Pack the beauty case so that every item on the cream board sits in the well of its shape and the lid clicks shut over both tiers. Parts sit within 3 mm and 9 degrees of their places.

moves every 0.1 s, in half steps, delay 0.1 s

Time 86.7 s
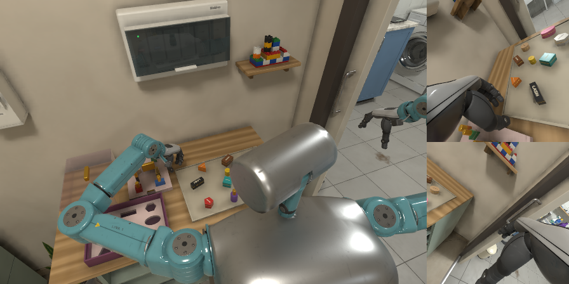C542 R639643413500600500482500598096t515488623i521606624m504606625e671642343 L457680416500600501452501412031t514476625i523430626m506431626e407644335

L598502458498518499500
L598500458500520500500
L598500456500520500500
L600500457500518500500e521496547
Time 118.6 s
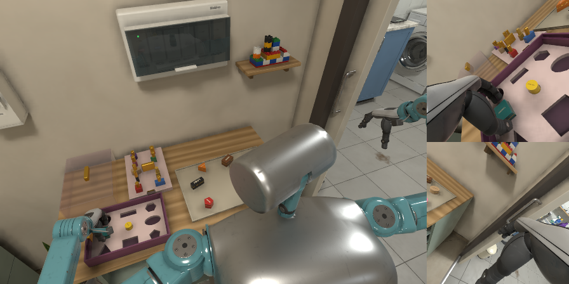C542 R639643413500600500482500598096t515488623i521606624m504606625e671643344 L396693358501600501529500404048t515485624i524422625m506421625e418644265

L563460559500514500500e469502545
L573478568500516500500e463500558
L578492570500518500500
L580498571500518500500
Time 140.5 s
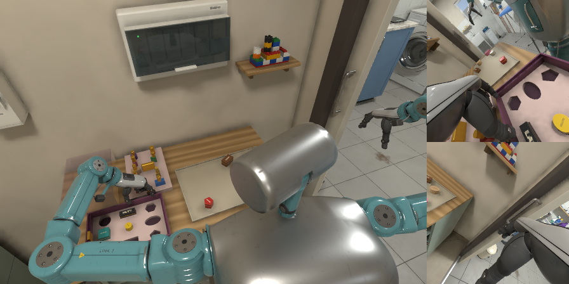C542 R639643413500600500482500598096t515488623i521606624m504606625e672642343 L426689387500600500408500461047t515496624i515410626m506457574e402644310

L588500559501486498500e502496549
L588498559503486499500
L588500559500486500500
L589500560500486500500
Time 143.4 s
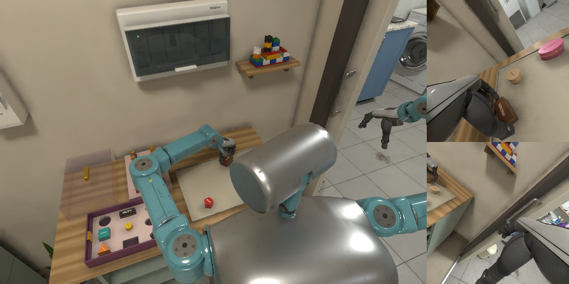C542 R639643413500600500482500598096t515488623i521606624m504606625e671642343 L510698443500600500435500424042t515492624i515415626m506456574e441645377

Li500499500
Lt500501500i500499500
hold
Lt500498500i500503500
Lt500496500i500505500
Lt500496500i500505500
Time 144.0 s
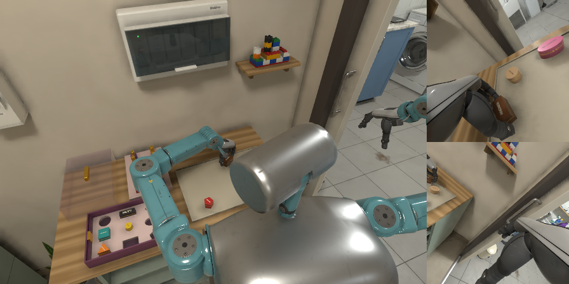C542 R639643413500600500482500598096t515488623i521606624m504606625e671642343 L510699443500600500435500424039t515491624i515417625m506456574e441646376

Lt500496500i500505500
Lt500496500i500505500
Li500505500
Lt500497500i500505500
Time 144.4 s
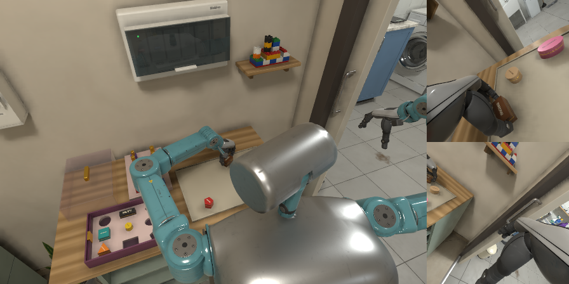C542 R639643413500600500482500598096t515488623i521606624m504606625e671642343 L510699443500600500435500424033t515487624i515422625m506456574e441646376

Lt500498500i500502500
Lt501494499i501505499m500500498
Lt501490499i501509499m500500497
Li501510499m500500497
Lt500489499i500511499m500500497
Lm500500497
Li501511498m500500497
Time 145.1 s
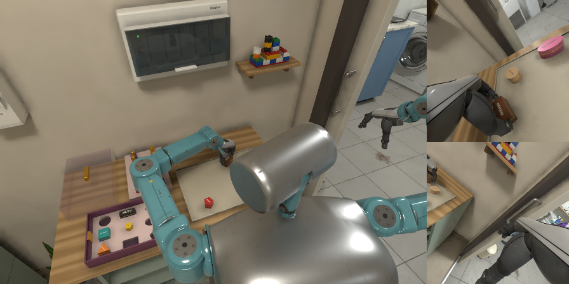C542 R639643413500600500482500598096t515488623i521606624m504606625e671642343 L510699443500600500435500424031t515486624i515424626m506456571e441646376

Lm500500497
hold
L500496500m500500497
L500490500
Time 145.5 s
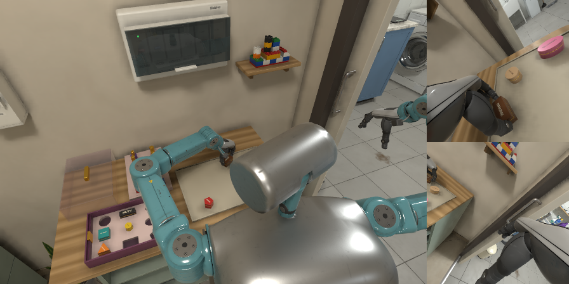C542 R639643413500600500482500598096t515488623i521606624m504606625e671642343 L510699443500600500435500424031t515486624i515424625m506456566e441646376

L497472497t501488499m500500497
L491454490
L472440470500504500500e466466478
L452440450500510500500m500499499e444466459
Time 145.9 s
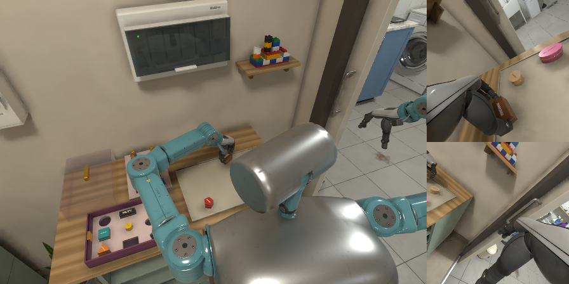C542 R639643413500600500482500598096t515488623i521606624m504606625e671642343 L509692442500600500435500424031t515486624i515424625m506456563e439643376

L436456432500512500500
L427476423500512500500
L422494419497514501500
L423500417497514501500
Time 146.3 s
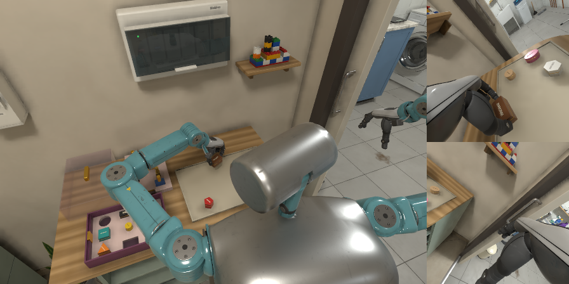C542 R639643413500600500482500598096t515488623i521606624m504606625e672642343 L495684427500600501429501429031t515486624i515424625m506455563e425639365

L424500416498514499500
L421500417498514499500
L421502417497516501500e448502400
L423502417497516501500
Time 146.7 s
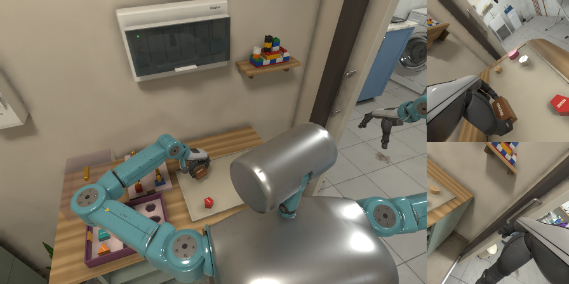C542 R639643413500600500482500598096t515488623i521606624m504606625e672642343 L478683410500600501422501437031t515486624i515424625m506455563e411641346

L425500418498514499500
L423500417498514499500
L421502417497514501500
L423502417497514501500
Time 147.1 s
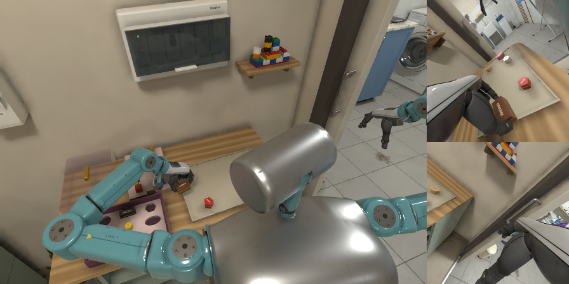C542 R639643413500600500482500598096t515488623i521606624m504606625e671642343 L460684390500600501416501446031t515486624i515424625m506455563e403642318

L423500417499514502500
L423500417500514500500
L423502417498514499500
L420502418497514501500
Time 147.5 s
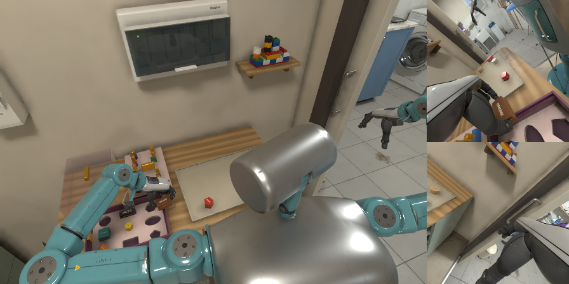C542 R639643413500600500482500598096t515488623i521606624m504606625e671642343 L444684373500600501411501455031t515486624i515424625m506455563e404643296

L420502418497514501500e520504426
L423504417497514501500e523508429
L425516418498514499500e524510436
L431528425498514499500
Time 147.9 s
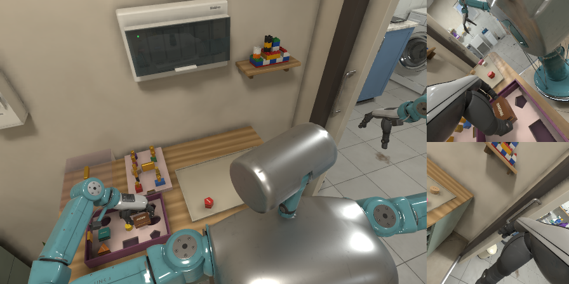C542 R639643413500600500482500598096t515488623i521606624m504606625e672642343 L428685356500600501407501464031t515486624i515424625m506455563e409644281

L448540446499510502500
L468548468497506501500
L486534487
L495514496
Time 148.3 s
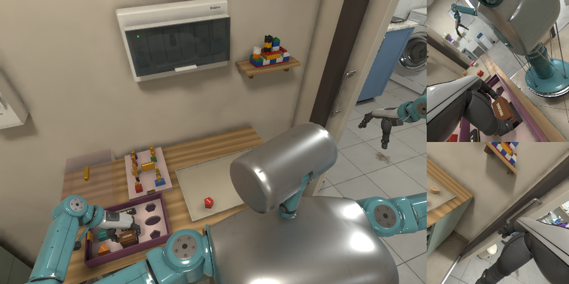C542 R639643413500600500482500598096t515488623i521606624m504606625e672642343 L420693348501600500405501469031t515486624i515424625m506455563e411644276

hold
hold
L503508499499500502500
L504514500
L504512502
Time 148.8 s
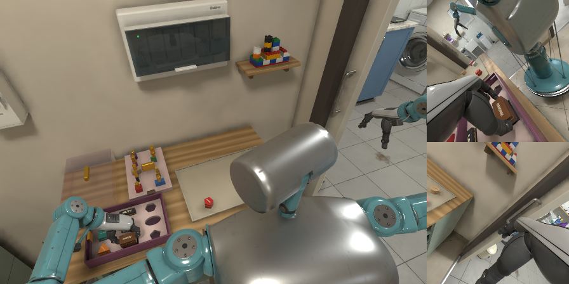C542 R639643413500600500482500598096t515488623i521606624m504606625e672642343 L420695348500600500405500469031t515486624i515424625m506455563e411644276

L502508501
L500510500
L498512499
L500512500
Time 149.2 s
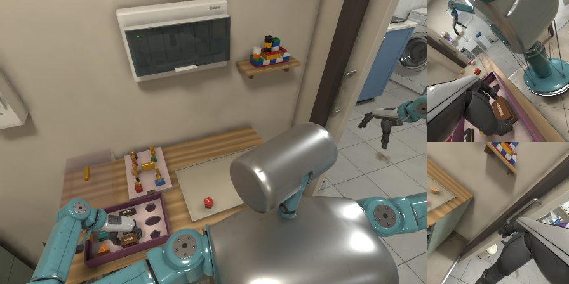C542 R639643413500600500482500598096t515488623i521606624m504606625e672642343 L420696348500600500405499469031t515486624i515424625m506455563e411644276

L500510500
L500506500
hold
hold
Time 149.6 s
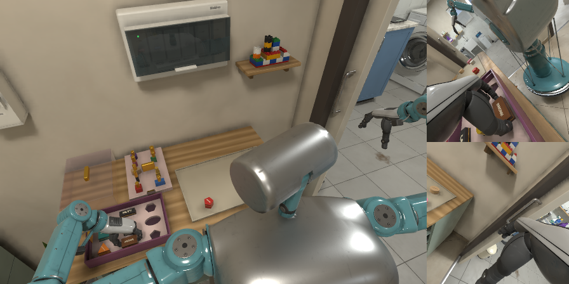C542 R639643413500600500482500598096t515488623i521606624m504606625e672642343 L420699348500600500405499469031t515486624i515424625m506455563e411644276

hold
Lt500494499i500505499
Lt500501500i500501500
Li500499500
Lt500501500i500499500
Lt500502500i500498500
Lt500503500i500497500
Lt500507500i500492500m500501504
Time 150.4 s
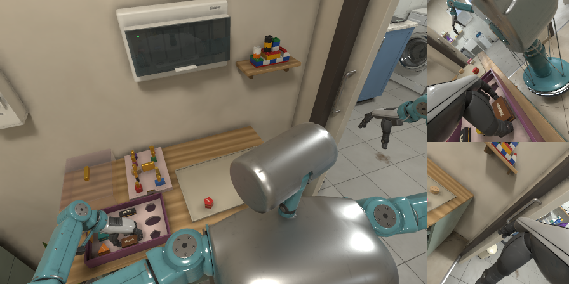C542 R639643413500600500482500598096t515488623i521606624m504606625e672642343 L420699348500600500405500469035t515488624i515422625m506455563e411644276

Lt500504500m500501506
Lm500500506
Lm500500506
Lm500500505
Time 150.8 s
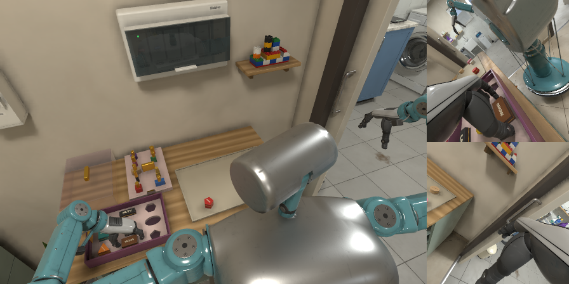C542 R639643413500600500482500598096t515488623i521606624m504606625e672642343 L420699348500600500405500469043t515493624i515414625m506456568e411644276

L498500499m500500504
L504486502
L512462508m500500501
L535452520500498500500
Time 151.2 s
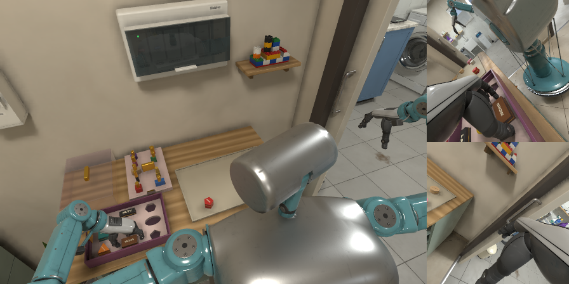C542 R639643413500600500482500598096t515488623i521606624m504606625e672642343 L421696348500600500405500469043t515493624i515414625m506456574e411644276

L567458537500496500500
L588472548500496500500
L596488554500496500500e479504547
L598498555501496498500
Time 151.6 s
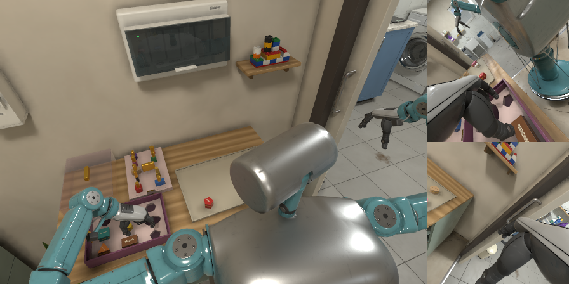C542 R639643413500600500482500598096t515488623i521606624m504606625e672642343 L433689355499600499406499467043t515493624i515414625m506456574e409643280

L598500555501494498500
L598500555501494498500
L600500556501494498500
L600502556
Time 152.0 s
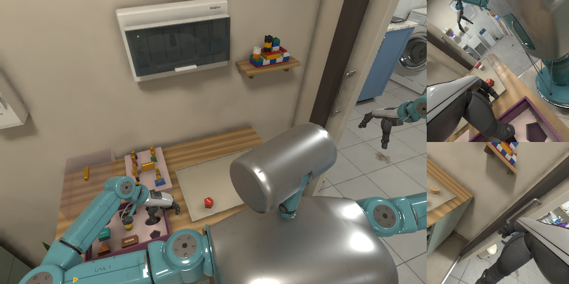C542 R639643413500600500482500598096t515488623i521606624m504606625e671642343 L454689366499600499407499463043t515493624i515414625m506456574e404643295

L600500556503496499500
L600500556503494499500
L600500556503494499500e517494624
L600500556501494498500e526490623
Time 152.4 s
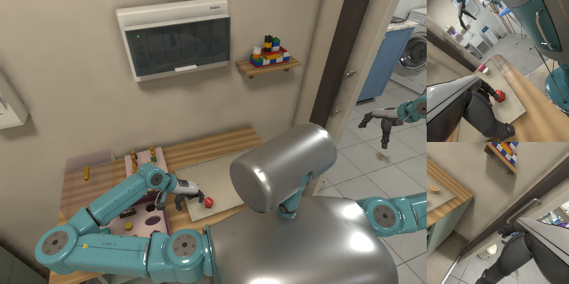C542 R639643413500600500482500598096t515488623i521606624m504606625e671642343 L475689378499600499408499460043t515493624i515414625m506456574e403643319

L598500555501494498500e536492619
L598502555503494499500e549494616
L600502556503494499500
L600500556
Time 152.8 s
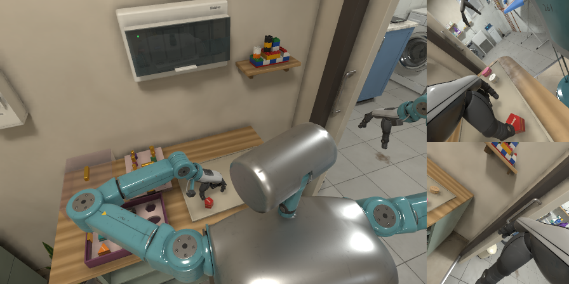C542 R639643413500600500482500598096t515488623i521606624m504606625e671642343 L496689389500600499410499456043t515493624i515414625m506456574e411642345

L599500558500496500500
L599500558502494501500e583492590
L599502558503494499500e588492579
L599502558503494499500
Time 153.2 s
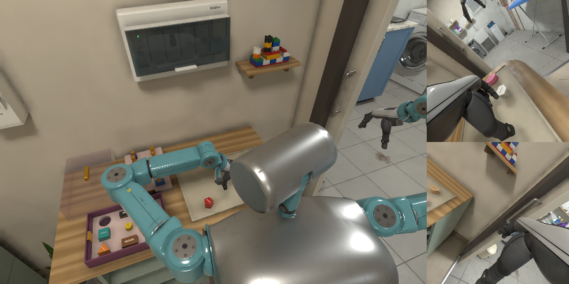C542 R639643413500600500482500598096t515488623i521606624m504606625e671642343 L517688401499600499412499453043t515493624i515414625m506456574e427641367

L597500557503494499500
L597502557503494499500
L597504557
L585510549502496501500e590500534
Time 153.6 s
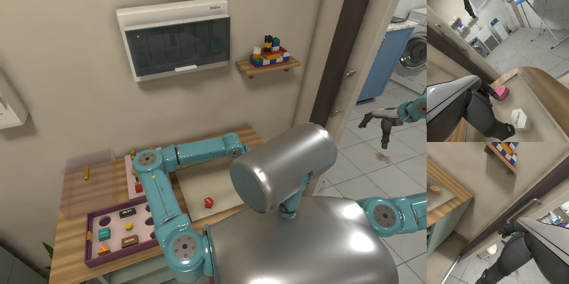C542 R639643413500600500482500598096t515488623i521606624m504606625e671642343 L540689414500600499414500450043t515493624i515414625m506456574e453641382

L564522538502496501500
L538524523
L517514512503498499500
hold
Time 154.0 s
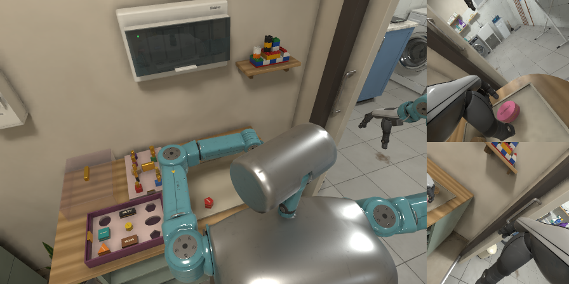C542 R639643413500600500482500598096t515488623i521606624m504606625e671643343 L552692420499600499415499448043t515493624i515414625m506456574e463642385

L499502502
hold
hold
hold
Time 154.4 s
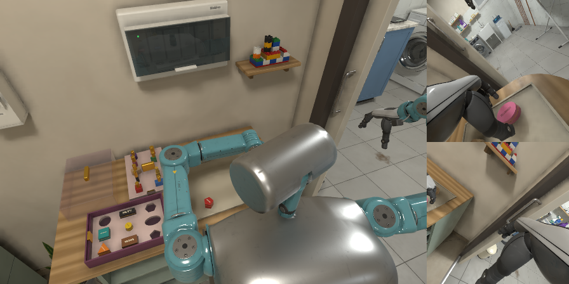C542 R639643413500600500482500598096t515488623i521606624m504606625e671643343 L552693421500600500415500448043t515493624i515414625m506456574e463642385

L500514500t500496500i500505500
L500528500
L500530500t500496500i500505500
L500524500t500496500i500505500
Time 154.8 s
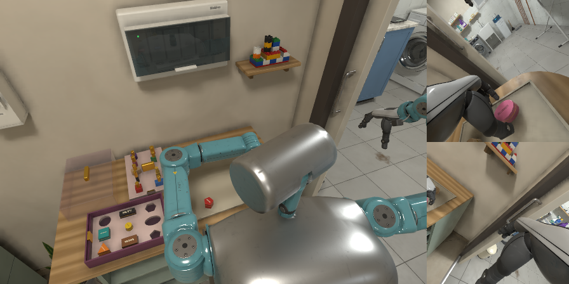C542 R639643413500600500482500598096t515488623i521606624m504606625e671643343 L552696421500600500415500448038t515490624i515418625m506456574e463644385

L500514500
Lt500497500i500502500
Lt500499500i500502500
Lt501495500i501506500m500500499
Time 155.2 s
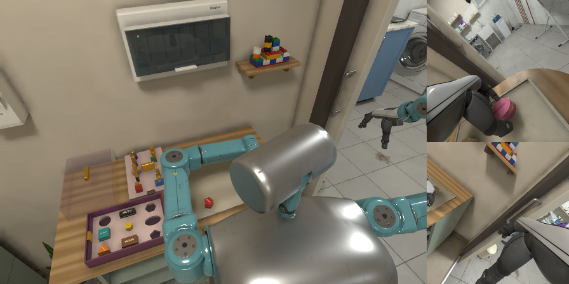C542 R639643413500600500482500598096t515488623i521606624m504606625e671643343 L552699421500600500415500448032t515486624i515422625m506456574e463646385

Lt500496500i500503500m500500501
Lt500495500i500505500m500500501
Lt500496500i500505500
Lt500496500
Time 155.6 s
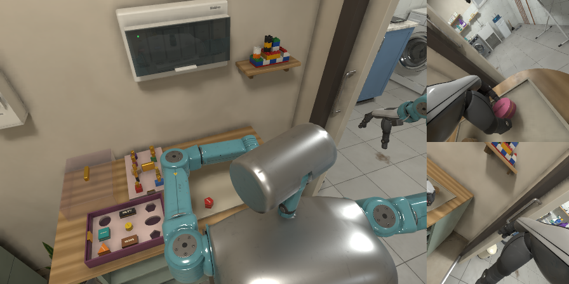C542 R639643413500600500482500598096t515488623i521606624m504606625e671643343 L552699421500600500415500448025t515482624i515427625m506456574e463646385

Lt500496500i500505500
Lt500495500i500505500
Lt500499500i500501500
Lt500496499i500504499m500500499
Lt501492498i501508498m500500497
Lt501489498i501510498
